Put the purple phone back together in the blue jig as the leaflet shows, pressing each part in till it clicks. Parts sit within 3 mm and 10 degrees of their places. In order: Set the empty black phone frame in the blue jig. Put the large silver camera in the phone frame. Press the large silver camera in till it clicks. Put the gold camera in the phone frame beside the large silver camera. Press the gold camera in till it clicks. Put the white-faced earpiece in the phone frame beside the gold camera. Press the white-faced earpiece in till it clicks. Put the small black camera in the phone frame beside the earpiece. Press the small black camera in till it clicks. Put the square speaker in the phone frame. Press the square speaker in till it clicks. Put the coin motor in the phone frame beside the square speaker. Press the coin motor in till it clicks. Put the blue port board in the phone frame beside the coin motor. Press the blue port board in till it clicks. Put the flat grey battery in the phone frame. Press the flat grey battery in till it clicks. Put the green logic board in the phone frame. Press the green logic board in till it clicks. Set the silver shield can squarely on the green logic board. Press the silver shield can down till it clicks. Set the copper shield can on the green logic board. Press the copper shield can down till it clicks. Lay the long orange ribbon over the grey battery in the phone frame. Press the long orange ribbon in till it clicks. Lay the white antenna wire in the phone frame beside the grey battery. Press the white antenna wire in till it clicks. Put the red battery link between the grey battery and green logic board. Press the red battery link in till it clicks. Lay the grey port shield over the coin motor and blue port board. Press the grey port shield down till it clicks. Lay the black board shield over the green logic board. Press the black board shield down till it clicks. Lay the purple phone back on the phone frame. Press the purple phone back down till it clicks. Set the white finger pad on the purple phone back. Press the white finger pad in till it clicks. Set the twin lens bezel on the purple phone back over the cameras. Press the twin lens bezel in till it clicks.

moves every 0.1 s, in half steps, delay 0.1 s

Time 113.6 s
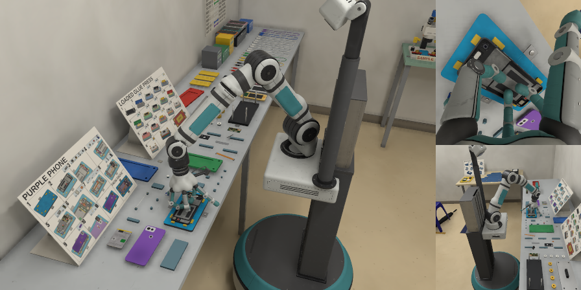C535 R477757507514598484450493414025t500480633i610465632m512516633r488516633l386463628e542633549

R501498501
R501488501
R501478501500500500500l504501503
R497468506506498505500l501500501
R489464512513494512500l498499498
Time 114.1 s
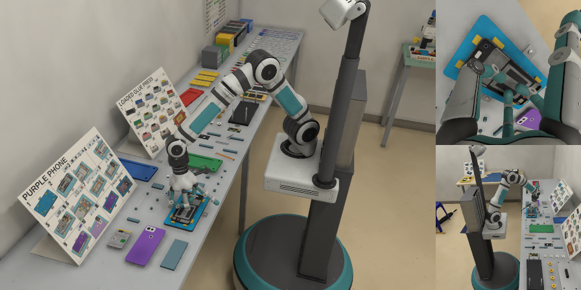C535 R477755507515598484450493414025t500480633i610465632m512516633r488516633l389464631e543632549

R472472528521486519500
R454486545521478522500
R434494564513470515500
R423498579506464508500
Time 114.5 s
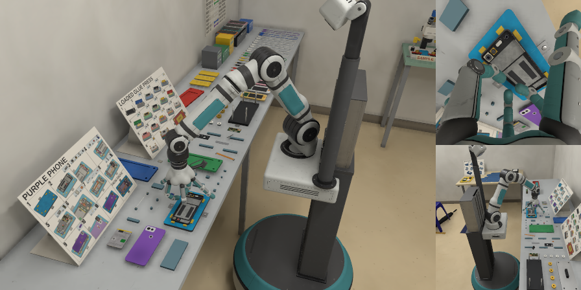C535 R470749513503600497460499409025t500480633i610465632m512516633r488516633l387463629e546630549

R427508577503466503500
R442518561500472500500
R464528537500482500500
R484532518500492503500
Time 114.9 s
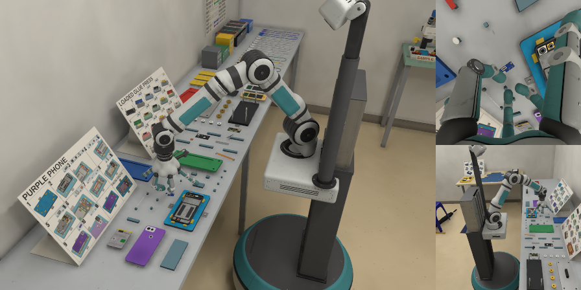C535 R454751528501600500483500401025t500480633i610465632m512516633r488516633l387463629e537635553

R497520506
R501504501
R501498501500500500500
hold
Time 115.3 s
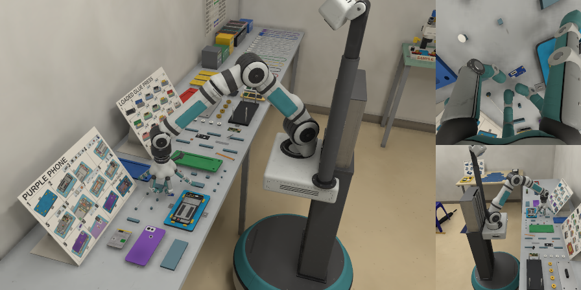C535 R452756530500600500487500401025t500480633i610465632m512516633r488516633l387463629e534637553

hold
R517508494
R531520490500502500500
R527526492
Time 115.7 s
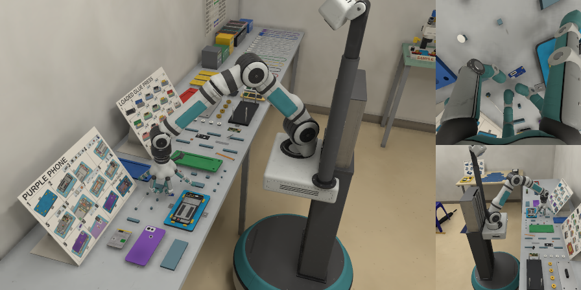C535 R453757530500600500487500401025t500480633i610465632m512516633r488516633l387463629e534637553

R514524497
R507514498
R504504501
hold
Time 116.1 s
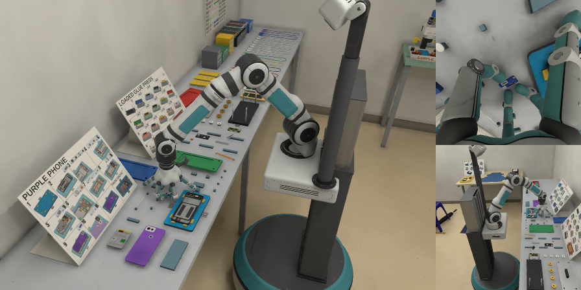C535 R456762529500600500486500401025t500480633i610465632m512516633r488516633l387463629e534637552

hold
R501498501t500502500m499499500r501499500
Rt500505500m497496500r503496500
hold
Rt500505500m497496500r503496500
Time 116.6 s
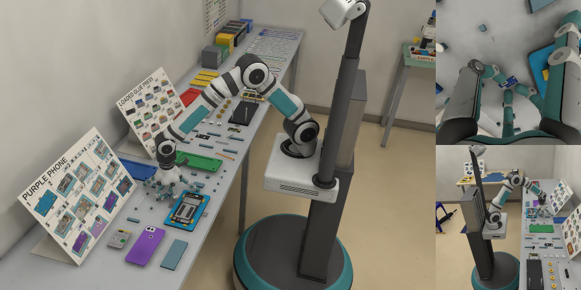C535 R457762529500600500486500401022t500482633i610465632m512515633r488516633l387463629e534637552

Rt500505500m497496500r503496500
Rt500501500m499500500r501500500
Rt500502498i502499498m498498498r501498498l501501501
Ri500499500r501498497l503501503
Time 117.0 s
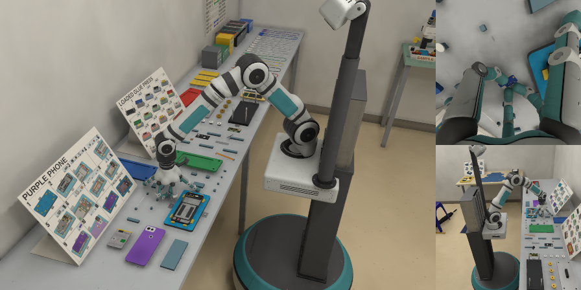C535 R457762529500600500486500401015t500485634i610465632m509513634r491513634l387463629e534637552

Ri499500501m499498498l504502504
Ri498500501l504501503
hold
hold
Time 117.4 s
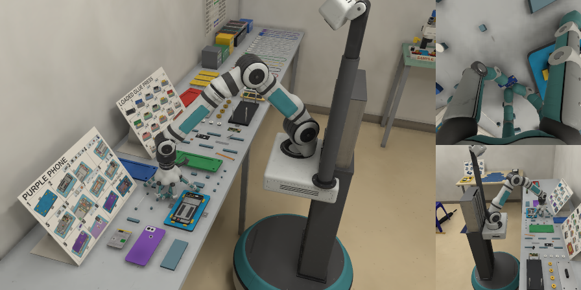C535 R457762529500600500486500401015t500485633i608465633m509513633r491513633l391465633e534637552

R503490500i496502503m500498499r500498499l504501503
R504478498i494502504l506502505
R508456488499502501500
R514440472500504500500
